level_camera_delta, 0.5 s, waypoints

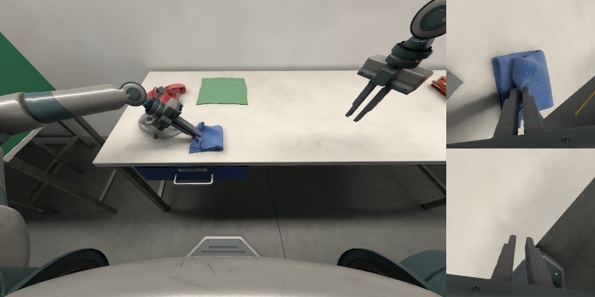R 448 332 401, 0 100 0, 50 0 -87, 18. L -110 457 428, 68 74 1, 74 -68 0, 8. Base. Head 0 52. Camera 1292, 0 79 61, 100 0 0

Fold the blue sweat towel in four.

R500500500 L494501500500500497496 B500500500
